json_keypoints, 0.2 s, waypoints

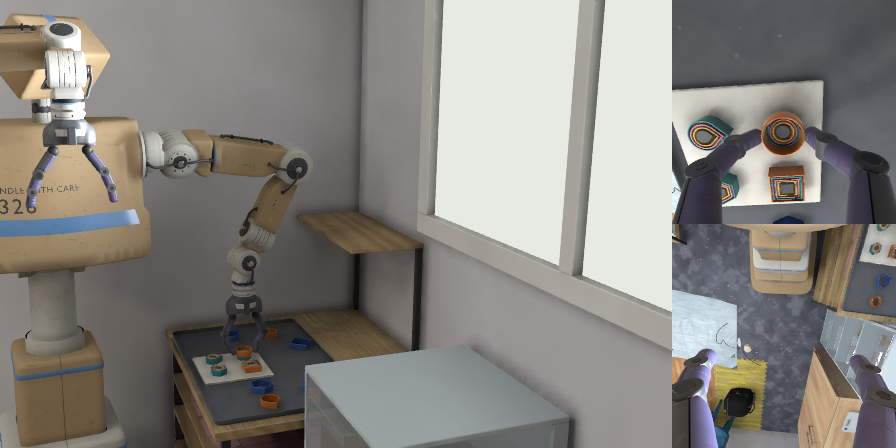R 283 25 513, 0 0 -100, 0 100 0, 126, tips 0 -74 146, 0 74 147. L -14 459 40, -1 0 -100, 11 99 0, 38, tips 0 27 146, 0 -28 146. Base. Camera 1780 -155 781, -88 43 -21, 43 90 1
{"right": {"points": [283.7, 25.1, 633.1, 283.5, -48.2, 513.3, 283.5, 97.9, 513.0], "thumb": [0.0, -74.4, 146.1], "index": [0.0, 73.6, 146.7]}, "left": {"points": [-13.2, 458.7, 159.5, -10.9, 487.3, 39.5, -17.4, 429.9, 39.6], "thumb": [0.0, 26.9, 145.7], "index": [0.0, -27.6, 146.4]}, "base": [0.0, 0.0, 0.000]}

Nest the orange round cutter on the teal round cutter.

{"right": {"points": [283.6, 25.0, 633.0, 283.5, -48.2, 513.1, 283.5, 97.9, 512.9]}, "left": {"points": [-13.2, 458.6, 154.0, -11.8, 480.0, 34.0, -16.6, 436.9, 34.1], "thumb": [0.0, 17.3, 143.1], "index": [0.0, -13.6, 142.5]}, "base": [0.0, 0.2, 0.000]}
